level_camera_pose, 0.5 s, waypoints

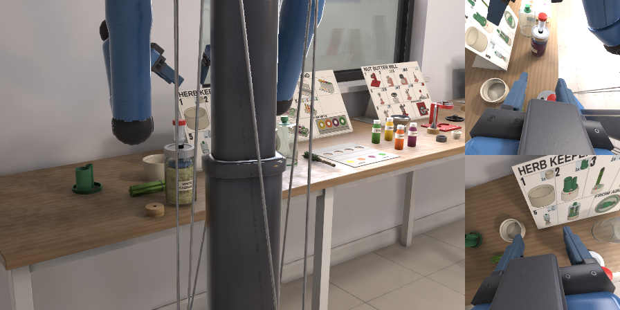R -64 266 1855, -26 85 46, 88 0 48, 72. L -170 238 1638, 67 64 38, 49 0 -87, 52. Base. Camera 597, 0 27 96, 100 0 0
R484566714474585546588500548072 L458559660567564538549500413052 B500500500

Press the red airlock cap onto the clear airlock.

done
